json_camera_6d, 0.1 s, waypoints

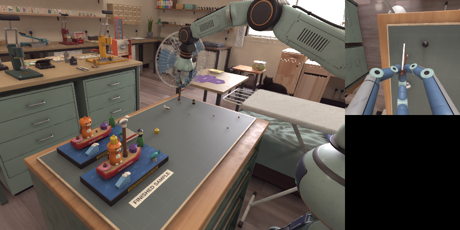R 43 -158 1042, -13 79 59, 39 59 -71, 2, tips 0 -10 146, 9 6 146, -6 3 145. Base. Camera 433, 6 -90 -44
{"arm": {"position": [0.043, -0.158, 1.042], "rotation": [0.911, -0.140, 0.387, 0.391, 0.592, -0.705], "gripper": 0.002, "thumb": [0.000, -0.010, 0.146], "index": [0.009, 0.006, 0.146], "middle": [-0.006, 0.003, 0.145]}, "base": [0.000, 0.000, 0.000]}

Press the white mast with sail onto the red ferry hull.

{"arm": {"position": [0.022, -0.177, 0.997], "rotation": [0.911, -0.140, 0.387, 0.390, 0.591, -0.706], "gripper": 0.026, "thumb": [0.000, 0.014, 0.130], "index": [-0.022, -0.013, 0.120], "middle": [0.020, -0.011, 0.122]}, "base": [0.000, 0.000, 0.000]}
